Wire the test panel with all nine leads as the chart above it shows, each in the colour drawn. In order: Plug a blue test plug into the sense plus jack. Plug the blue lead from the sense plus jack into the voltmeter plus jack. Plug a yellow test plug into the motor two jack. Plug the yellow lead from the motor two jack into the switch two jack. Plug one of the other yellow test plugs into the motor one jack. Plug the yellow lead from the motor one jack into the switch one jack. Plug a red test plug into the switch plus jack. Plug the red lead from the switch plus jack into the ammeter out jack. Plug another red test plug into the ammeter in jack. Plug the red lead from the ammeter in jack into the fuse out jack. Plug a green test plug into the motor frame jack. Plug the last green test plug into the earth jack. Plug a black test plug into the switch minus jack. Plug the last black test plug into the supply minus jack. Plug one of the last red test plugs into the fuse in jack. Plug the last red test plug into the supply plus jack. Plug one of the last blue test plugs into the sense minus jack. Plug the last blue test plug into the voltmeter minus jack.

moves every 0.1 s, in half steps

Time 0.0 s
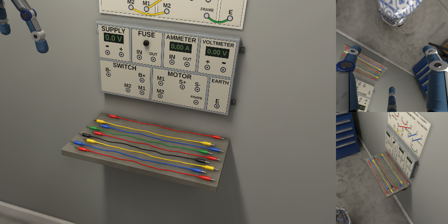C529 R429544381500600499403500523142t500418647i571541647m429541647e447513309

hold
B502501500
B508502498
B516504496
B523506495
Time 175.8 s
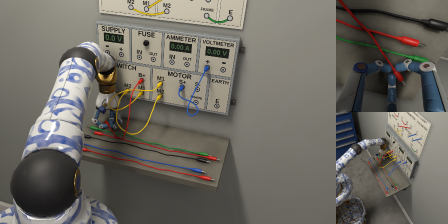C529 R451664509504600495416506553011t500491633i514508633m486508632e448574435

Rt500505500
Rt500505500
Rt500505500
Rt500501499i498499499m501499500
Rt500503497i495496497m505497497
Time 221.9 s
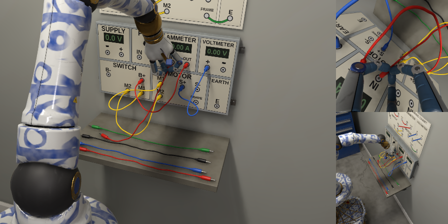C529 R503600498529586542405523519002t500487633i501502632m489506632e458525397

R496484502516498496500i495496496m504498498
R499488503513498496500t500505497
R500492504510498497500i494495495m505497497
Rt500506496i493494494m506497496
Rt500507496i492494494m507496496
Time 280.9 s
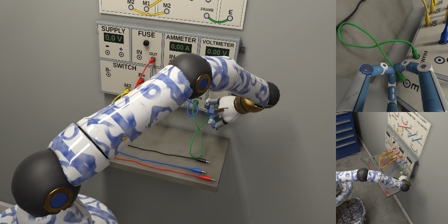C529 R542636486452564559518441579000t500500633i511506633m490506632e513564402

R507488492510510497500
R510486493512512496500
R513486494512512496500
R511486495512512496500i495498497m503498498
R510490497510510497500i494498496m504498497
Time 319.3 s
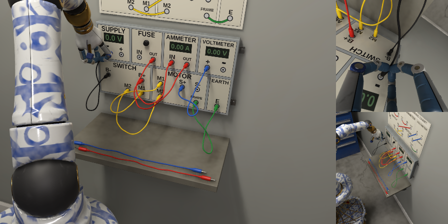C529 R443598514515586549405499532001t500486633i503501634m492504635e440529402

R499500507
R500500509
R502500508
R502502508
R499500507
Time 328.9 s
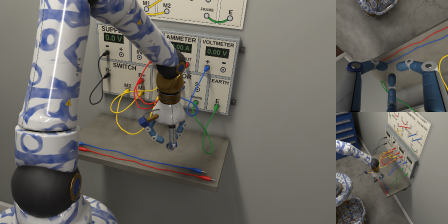C529 R506633440502600507477494597022t500481633i516510633m483510633e462521389

R599552480496532502500
R594552487498530501500
R589550494498526501500
R581548502498524501500
R568542511500518500500
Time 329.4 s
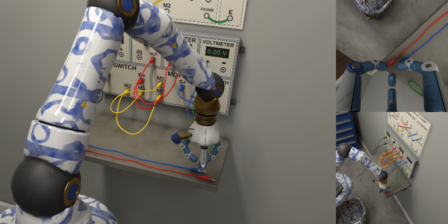C529 R532648436500600503505497600022t500481633i516510633m483510633e477533403

R552534514501514497500
R533522513501508497500
R521514510502506499500
R510506506
hold
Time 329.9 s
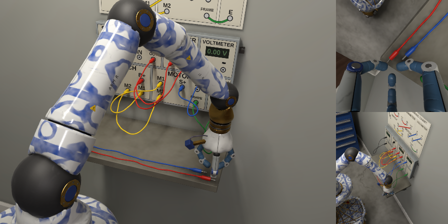C529 R541654438501600503513497599022t500481633i516510633m483510633e484540407

hold
R500498500
R500500500
R492504502
R484510504
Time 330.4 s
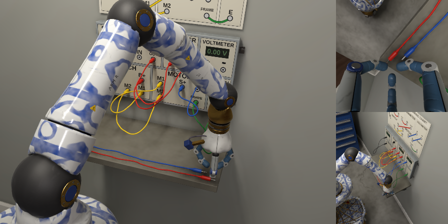C529 R540654438501600503513496599022t500481633i516510633m483510633e483540407

R472518507
R466526508
R468530507
R477530507
R487526504
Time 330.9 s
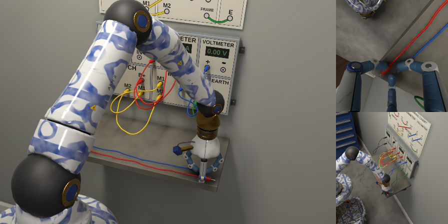C529 R533660440501600503513496599022t500481633i516510633m483510633e481541409

R495522503
R500514500
R502508499
hold
Rt500499501
Ri501500500
Rt500498501
Rt500501501i498498500m502499500
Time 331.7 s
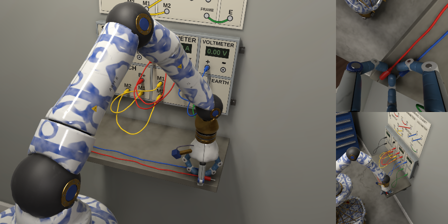C529 R533664440501600503513497599021t500482632i516510632m484509632e482542411

R501502502t500503501i496497500m504498500
hold
Rt500503501i496498500m504498500
Rt500498501i496498500m500499500
Ri496498500m499500500
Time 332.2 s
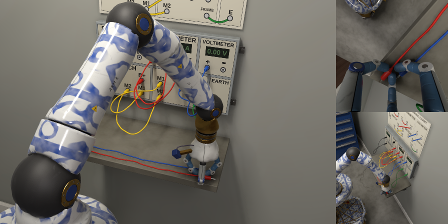C529 R533664440501600503513497599014t500485632i512507633m487508633e482542410

Ri496497500
Ri496498500
Ri496498500
Ri496498500
Ri496498500
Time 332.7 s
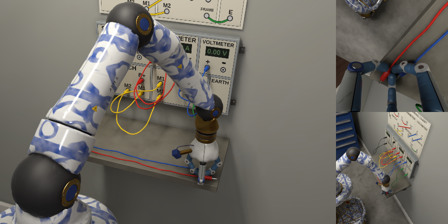C529 R533664441501600503513496599010t500484632i506503632m486508632e482542411

Ri496498500
Ri496498500
Ri496498500
Rt500501500i499499499m502499499
Rt500504499i497498497m505497497
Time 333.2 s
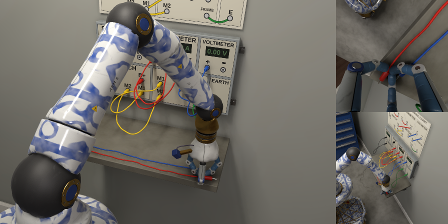C529 R533664440501600503513496599006t500484631i502501632m487508632e482542411

Rt500506498i494496494m508495495
Rm507496496
Rt500505498m506496497
Ri493496495
R499502503t500505498
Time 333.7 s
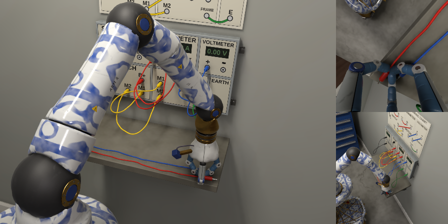C529 R533664440501600503513496599002t500486631i502501631m490506631e482542411

hold
Ri493495494m506497496
hold
hold
hold
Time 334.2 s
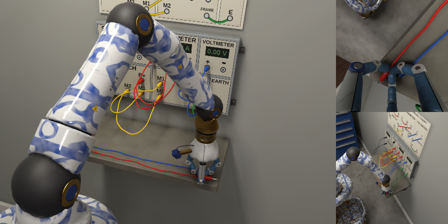C529 R533664441501600503513496599002t500486631i502501632m491506631e482542411

R500494500
R498484501499498498500
R491464500503496496500i494496495m505497497
R485446501505492493500t500503499i496497497m502498499e465460475
R474424502510486488500t500502499i497498498m501499499e450442458
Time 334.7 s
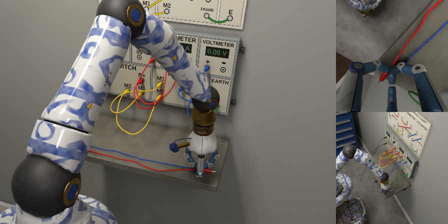C529 R531657441504600505510494599002t500486632i502501632m490506631e478537408

R461412506513480485500i496497497m502499499e440432438
R450404507514474484500t500503499i495497497m503498498e438430424
R443402511512470483500t500504498i494496496m504497497
R438404515509468482500t500505498i494496495m505497497
R433408518505466484500t500506497i493495494m506496496
